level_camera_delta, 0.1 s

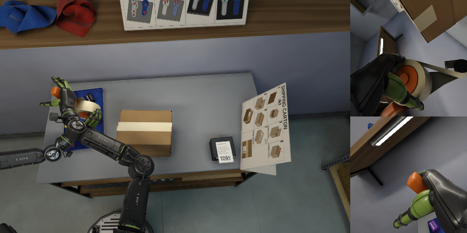R -517 809 511, -89 18 41, 36 -26 90, 96, tips 15 -13 123, 21 105 124, 4 106 125, -12 106 121, -28 105 102. L -400 946 478, 1 0 100, -100 4 1, 96, tips 16 11 123, 22 -109 122, 4 -108 125, -13 -104 122, -27 -101 104. Base. Camera 1237, 1 90 44, 100 -1 0

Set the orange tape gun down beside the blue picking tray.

R519498494502498503500t501501501i500501500m500500500r500500500l500500500 L499499500500500500493t494461503i498519505m502517501r501507501l499501501 B500500500
